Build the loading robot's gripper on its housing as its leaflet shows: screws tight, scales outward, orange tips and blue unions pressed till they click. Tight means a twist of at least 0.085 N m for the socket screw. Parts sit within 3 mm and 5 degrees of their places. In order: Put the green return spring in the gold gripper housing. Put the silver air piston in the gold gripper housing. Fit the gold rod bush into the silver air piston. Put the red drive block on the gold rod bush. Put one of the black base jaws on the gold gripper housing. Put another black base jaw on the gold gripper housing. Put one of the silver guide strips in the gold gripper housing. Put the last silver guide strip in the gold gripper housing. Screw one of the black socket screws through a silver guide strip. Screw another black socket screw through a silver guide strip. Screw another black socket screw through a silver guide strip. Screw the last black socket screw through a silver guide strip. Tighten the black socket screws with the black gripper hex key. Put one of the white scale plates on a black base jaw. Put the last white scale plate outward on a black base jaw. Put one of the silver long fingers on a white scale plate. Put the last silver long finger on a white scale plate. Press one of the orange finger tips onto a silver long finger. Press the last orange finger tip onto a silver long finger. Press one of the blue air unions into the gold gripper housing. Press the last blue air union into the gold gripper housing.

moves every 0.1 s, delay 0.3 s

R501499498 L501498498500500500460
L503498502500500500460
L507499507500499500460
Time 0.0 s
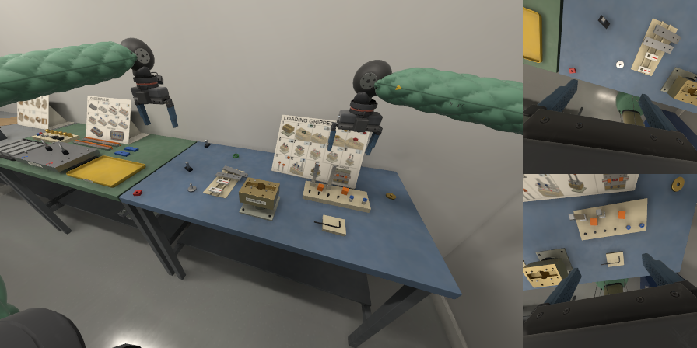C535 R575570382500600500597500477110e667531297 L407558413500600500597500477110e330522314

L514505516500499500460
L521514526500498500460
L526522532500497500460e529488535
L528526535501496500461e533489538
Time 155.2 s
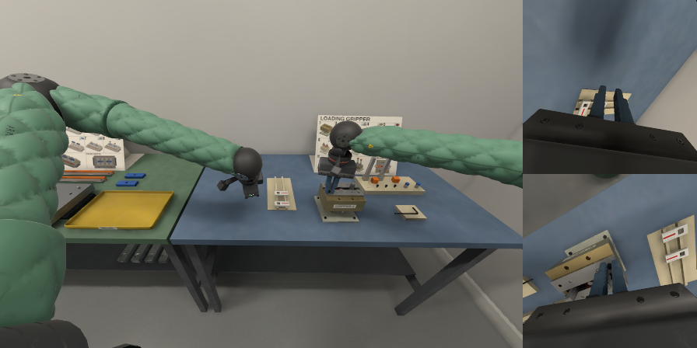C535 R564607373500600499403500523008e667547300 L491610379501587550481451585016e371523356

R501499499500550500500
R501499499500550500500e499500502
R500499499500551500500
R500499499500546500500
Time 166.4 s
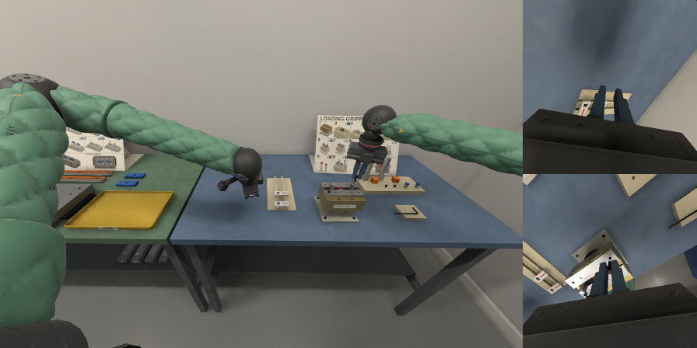C535 R591599383500600500592500460008e675549289 L491610378500587550481451585016e371523356

hold
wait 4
R499503498
R499507498
R499507499
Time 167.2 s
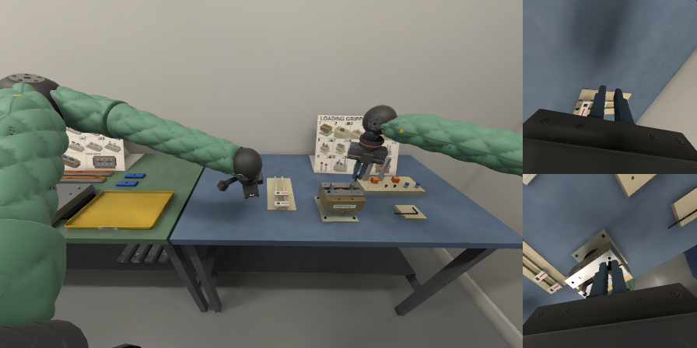C535 R591599383500600500592500460008e675549288 L491610378500587550481451585016e371523356

R499504499
R499504499
R500504499
hold
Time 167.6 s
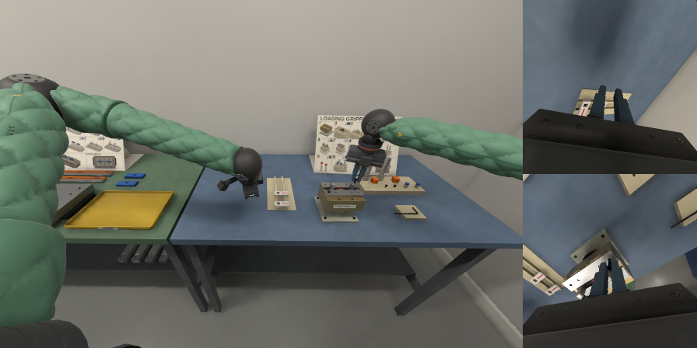C535 R591602383500600500592500460008e675550288 L491610378500587550481451585016e371523356

hold
hold
R499505499
R500510499
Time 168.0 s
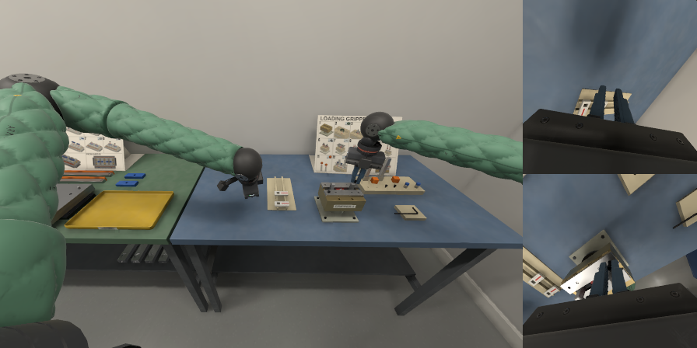C535 R591603383500600500592500460008e675551288 L491610378500587550481451585016e371523356

R500507499
hold
hold
R500499498500522500500
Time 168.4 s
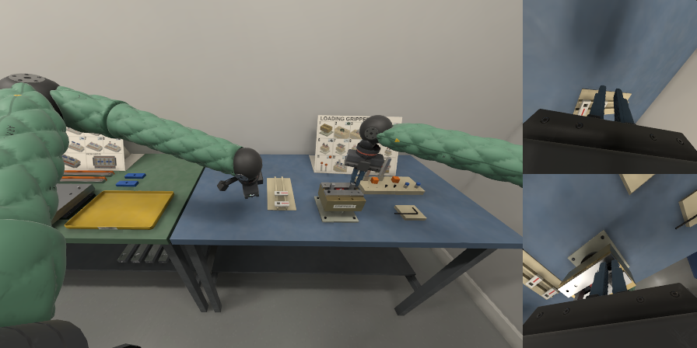C535 R591606383500600500592500460008e675552288 L491610378500587550481451585016e371523356

R500499498500545500500e496500506
R500499498500552500500
R500499498500553500500
R500499498500552500500e496501505
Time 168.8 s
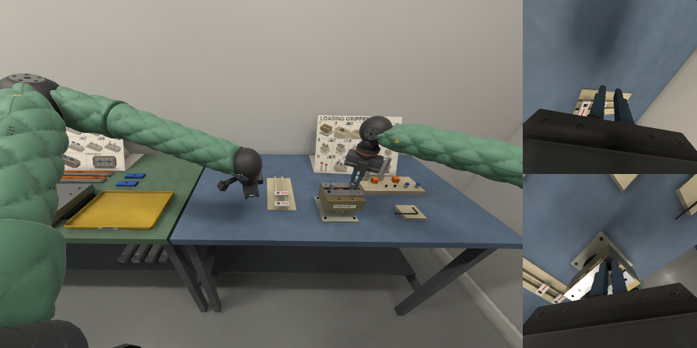C535 R591607383500600500580500440008e675553288 L491610378500587550481451585016e371523356

R500499498500553500500
R500499498500552500500
R500499498500553500500
R500499498500553500500e496500506
